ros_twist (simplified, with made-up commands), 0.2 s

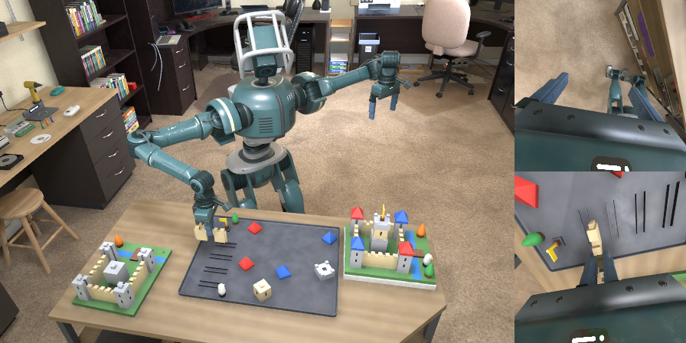R 329 -442 91, 0 0 -100, 71 -71 1, 11. L 358 342 315, 0 0 -100, 0 -100 0, 110. Base. Camera 1262 -794 1006, -71 42 -57, 54 84 -5

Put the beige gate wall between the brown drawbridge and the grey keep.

right_twist: {linear: {x: -0.066, y: -0.204, z: 0.069}, angular: {x: 0.01, y: 0.02, z: -0.02}}
right_gripper: {position: 0.000}
left_twist: {linear: {x: 0.000, y: 0.000, z: 0.000}, angular: {x: 0.00, y: 0.00, z: 0.00}}
left_gripper: {position: 0.110}
cmd_vel: {linear: {x: 0.000, y: 0.000}, angular: {z: 0.00}}
